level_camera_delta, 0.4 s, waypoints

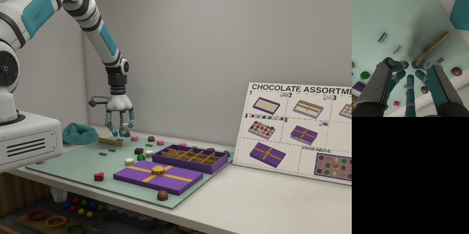R -222 330 1247, -1 100 -1, 65 1 76, 24, tips 0 -20 146, 19 -6 147, 12 16 146, -12 17 147, -19 -6 147. Base. Camera 401, 0 21 98, 100 1 0

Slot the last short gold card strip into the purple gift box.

R448503534501480500501t500500500i500500500m500500500r500500500l500500500 B500500500
